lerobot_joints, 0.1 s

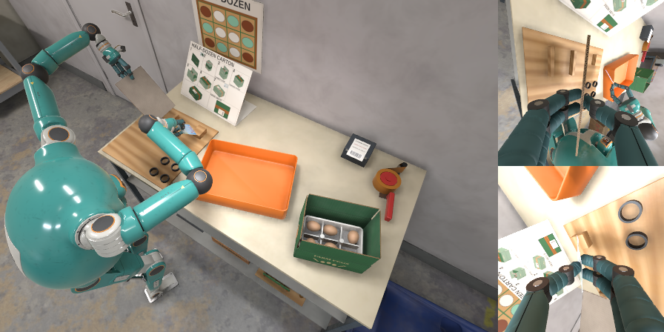R joints 105 26 -60 106 47 -92 -82, 516 125 162, 59 27 -76, -80 14 -58, 0, tips 0 -7 145, 12 7 146, -12 6 145. L joints 89 109 -61 75 -34 90 -74, 469 465 265, 20 -63 -75, 29 -69 66, 0, tips 0 10 145, 12 -6 145, -12 -7 145. Torso joints 403. Base. Camera 218 -740 1117, 35 44 -83, 78 -63 -1
{"right_j1.pos": 104.9, "right_j2.pos": 25.6, "right_j3.pos": -60.3, "right_j4.pos": 105.8, "right_j5.pos": 47.0, "right_j6.pos": -92.0, "right_j7.pos": -82.3, "right_grip.pos": 0, "right_thumb_x.pos": 0.0, "right_thumb_y.pos": -7.1, "right_thumb_z.pos": 145.0, "right_index_x.pos": 11.5, "right_index_y.pos": 6.5, "right_index_z.pos": 145.7, "right_middle_x.pos": -11.5, "right_middle_y.pos": 6.0, "right_middle_z.pos": 145.5, "left_j1.pos": 89.0, "left_j2.pos": 109.4, "left_j3.pos": -61.1, "left_j4.pos": 74.7, "left_j5.pos": -33.7, "left_j6.pos": 89.8, "left_j7.pos": -74.3, "left_grip.pos": 0, "left_thumb_x.pos": 0.0, "left_thumb_y.pos": 9.5, "left_thumb_z.pos": 145.1, "left_index_x.pos": 11.5, "left_index_y.pos": -5.9, "left_index_z.pos": 144.9, "left_middle_x.pos": -11.5, "left_middle_y.pos": -6.8, "left_middle_z.pos": 145.1, "t1.pos": 403.3, "forward.pos": 0.0, "left.pos": 0.0, "turn_left.pos": 0.0}

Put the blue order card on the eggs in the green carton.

{"right_j1.pos": 103.4, "right_j2.pos": 25.4, "right_j3.pos": -55.9, "right_j4.pos": 110.4, "right_j5.pos": 51.0, "right_j6.pos": -98.6, "right_j7.pos": -69.8, "right_grip.pos": 0, "right_thumb_x.pos": 0.0, "right_thumb_y.pos": 3.3, "right_thumb_z.pos": 140.0, "right_index_x.pos": 11.5, "right_index_y.pos": 1.3, "right_index_z.pos": 143.8, "right_middle_x.pos": -11.5, "right_middle_y.pos": 0.7, "right_middle_z.pos": 143.4, "left_j1.pos": 89.5, "left_j2.pos": 117.0, "left_j3.pos": -59.5, "left_j4.pos": 85.0, "left_j5.pos": -31.6, "left_j6.pos": 87.0, "left_j7.pos": -68.1, "left_grip.pos": 0, "left_thumb_x.pos": 0.0, "left_thumb_y.pos": -0.9, "left_thumb_z.pos": 140.1, "left_index_x.pos": 11.5, "left_index_y.pos": -2.5, "left_index_z.pos": 143.8, "left_middle_x.pos": -11.5, "left_middle_y.pos": -3.8, "left_middle_z.pos": 144.2, "t1.pos": 403.8, "forward.pos": 0.2, "left.pos": 0.1, "turn_left.pos": 0.0}
